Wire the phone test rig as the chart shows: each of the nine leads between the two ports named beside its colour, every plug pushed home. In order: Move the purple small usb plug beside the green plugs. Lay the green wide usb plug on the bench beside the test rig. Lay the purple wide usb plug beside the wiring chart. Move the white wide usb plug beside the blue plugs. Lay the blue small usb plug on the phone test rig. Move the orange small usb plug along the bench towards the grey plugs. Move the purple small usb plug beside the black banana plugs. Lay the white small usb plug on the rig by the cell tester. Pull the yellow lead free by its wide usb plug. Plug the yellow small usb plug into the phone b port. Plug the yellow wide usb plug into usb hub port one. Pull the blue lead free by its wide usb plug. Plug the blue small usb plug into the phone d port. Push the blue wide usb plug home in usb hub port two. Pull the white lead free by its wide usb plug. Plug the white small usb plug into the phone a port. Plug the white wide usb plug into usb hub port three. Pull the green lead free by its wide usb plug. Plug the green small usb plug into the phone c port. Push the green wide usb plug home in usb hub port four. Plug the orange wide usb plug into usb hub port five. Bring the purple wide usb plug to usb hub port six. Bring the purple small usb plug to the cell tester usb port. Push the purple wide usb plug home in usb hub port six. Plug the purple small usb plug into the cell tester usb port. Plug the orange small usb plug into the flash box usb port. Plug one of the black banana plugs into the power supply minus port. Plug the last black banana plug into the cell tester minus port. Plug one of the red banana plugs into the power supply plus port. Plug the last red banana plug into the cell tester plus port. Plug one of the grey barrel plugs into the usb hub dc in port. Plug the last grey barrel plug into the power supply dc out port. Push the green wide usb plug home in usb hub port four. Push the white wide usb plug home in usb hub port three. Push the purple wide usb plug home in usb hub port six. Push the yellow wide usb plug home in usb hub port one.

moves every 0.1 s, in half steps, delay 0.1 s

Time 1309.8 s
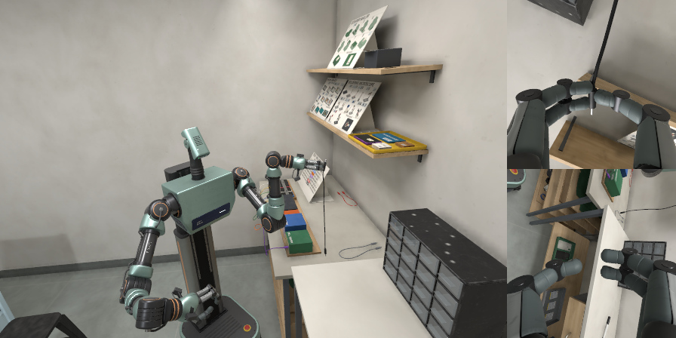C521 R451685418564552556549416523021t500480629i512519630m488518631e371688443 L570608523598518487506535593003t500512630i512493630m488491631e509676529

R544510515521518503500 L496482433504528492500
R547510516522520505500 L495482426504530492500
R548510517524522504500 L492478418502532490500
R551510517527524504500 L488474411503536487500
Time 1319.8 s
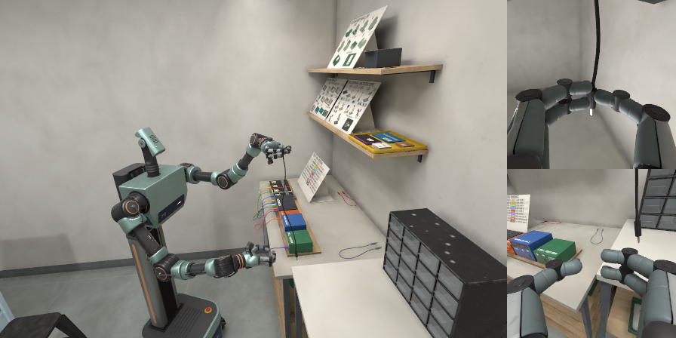C521 R504695493587514546547500412021t500480629i512519630m488518631e381706495 L522583503539500408592500539003t500512630i512493630m488491631e451639585

hold
hold
hold
hold
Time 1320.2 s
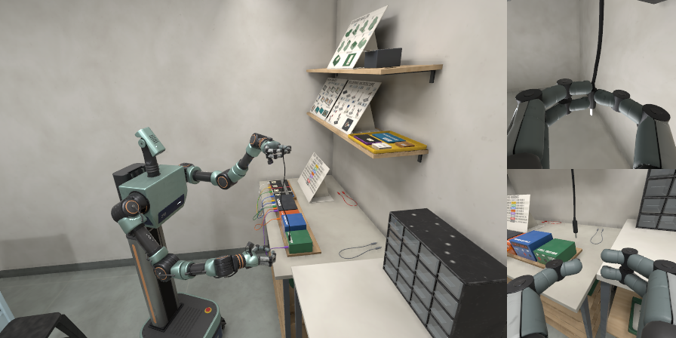C521 R504695493587514546547500412021t500480629i512519630m488518631e381706495 L522583503539500408592500539003t500512630i512493630m488491631e451639585

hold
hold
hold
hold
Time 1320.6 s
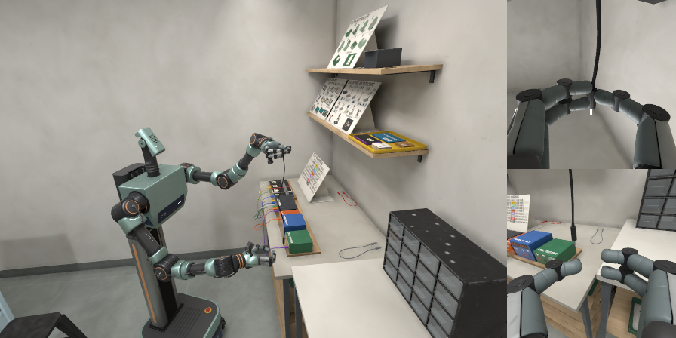C521 R504695493587514546547500412021t500480629i512519630m488518631e381706495 L522583503539500408592500539003t500512630i512493630m488491631e451639585

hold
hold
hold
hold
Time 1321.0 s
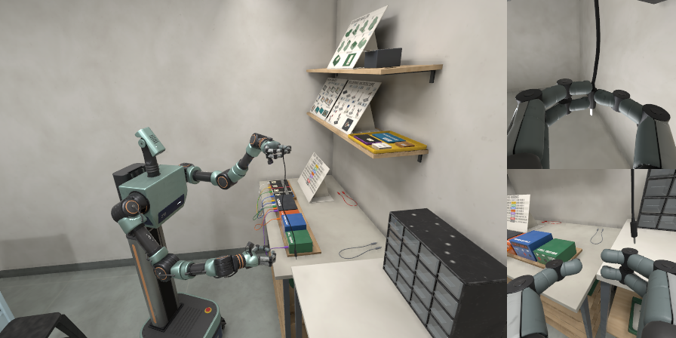C521 R504695493587514546547500412021t500480629i512519630m488518631e381706495 L522583503539500408592500539003t500512630i512493630m488491631e451639585

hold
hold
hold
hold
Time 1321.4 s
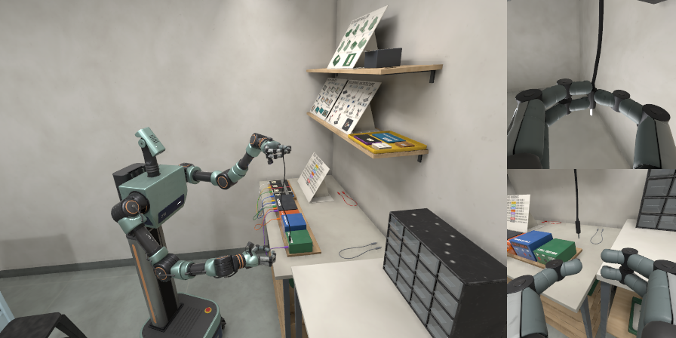C521 R504695493587514546547500412021t500480629i512519630m488518631e381706495 L522583503539500408592500539003t500512630i512493630m488491631e451639585

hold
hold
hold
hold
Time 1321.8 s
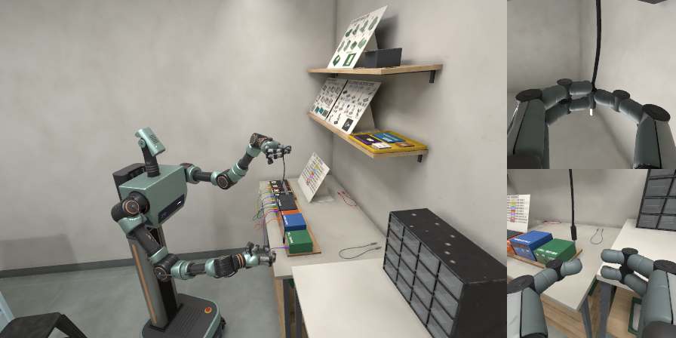C521 R504695493587514546547500412021t500480629i512519630m488518631e381706495 L522583503539500408592500539003t500512630i512493630m488491631e451639585

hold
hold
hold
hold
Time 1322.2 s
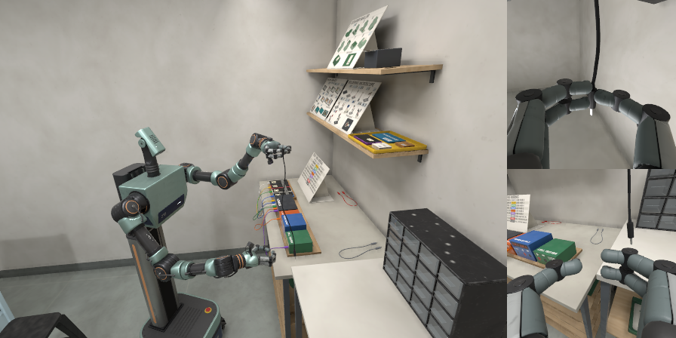C521 R504695493587514546547500412021t500480629i512519630m488518631e381706495 L522583503539500408592500539003t500512630i512493630m488491631e451639585

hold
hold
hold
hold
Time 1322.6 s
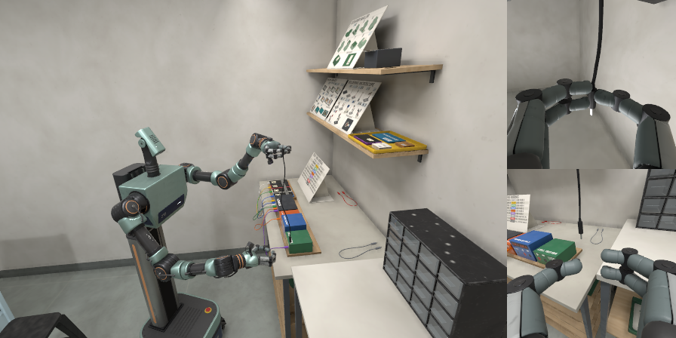C521 R504695493587514546547500412021t500480629i512519630m488518631e381706495 L522583503539500408592500539003t500512630i512493630m488491631e451639585

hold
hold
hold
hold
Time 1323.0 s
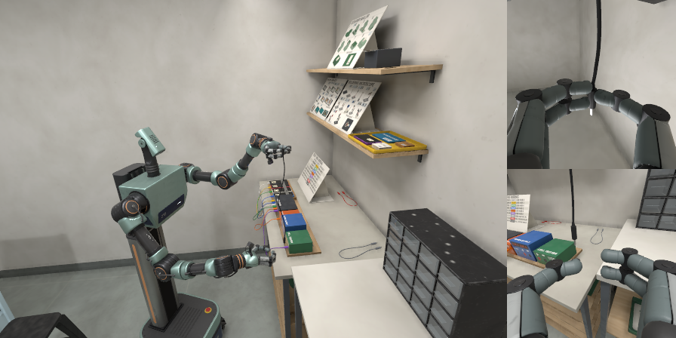C521 R504695493587514546547500412021t500480629i512519630m488518631e381706495 L522583503539500408592500539003t500512630i512493630m488491631e451639585

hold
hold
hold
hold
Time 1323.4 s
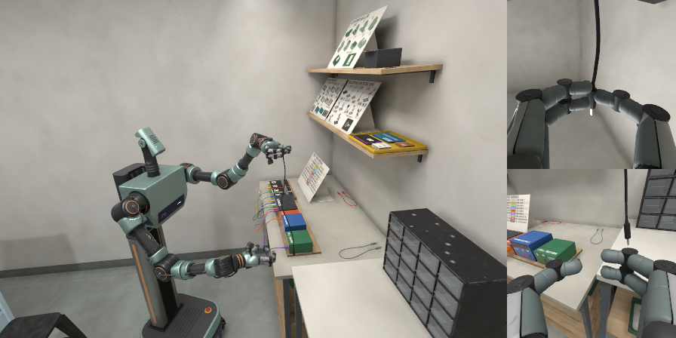C521 R504695493587514546547500412021t500480629i512519630m488518631e381706495 L522583503539500408592500539003t500512630i512493630m488491631e451639585

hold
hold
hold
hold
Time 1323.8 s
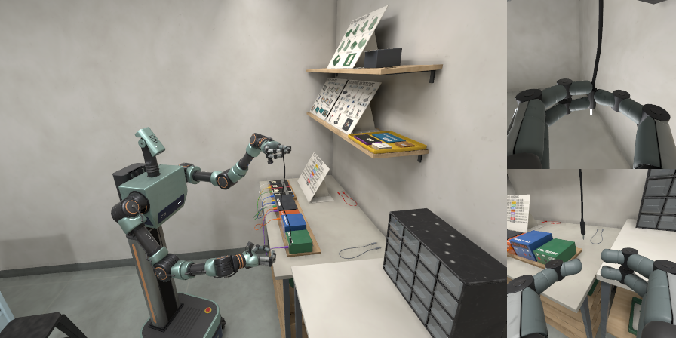C521 R504695493587514546547500412021t500480629i512519630m488518631e381706495 L522583503539500408592500539003t500512630i512493630m488491631e451639585

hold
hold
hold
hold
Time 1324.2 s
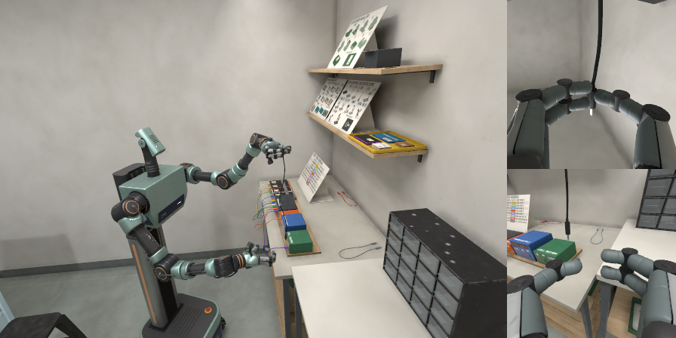C521 R504695493587514546547500412021t500480629i512519630m488518631e381706495 L522583503539500408592500539003t500512630i512493630m488491631e451639585

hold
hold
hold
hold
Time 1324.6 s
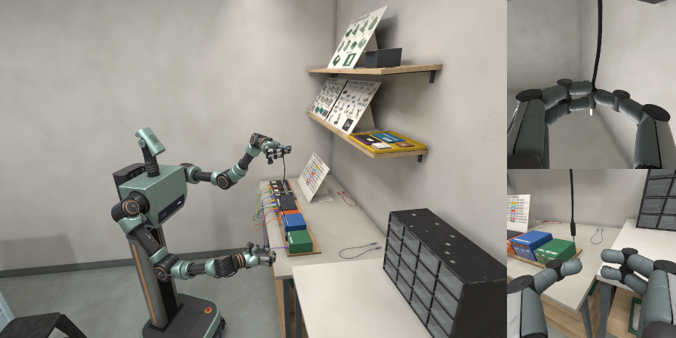C521 R504695493587514546547500412021t500480629i512519630m488518631e381706495 L522583503539500408592500539003t500512630i512493630m488491631e451639585

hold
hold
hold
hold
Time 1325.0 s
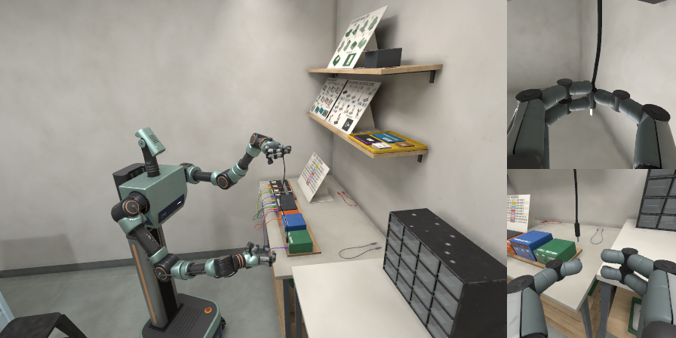C521 R504695493587514546547500412021t500480629i512519630m488518631e381706495 L522583503539500408592500539003t500512630i512493630m488491631e451639585

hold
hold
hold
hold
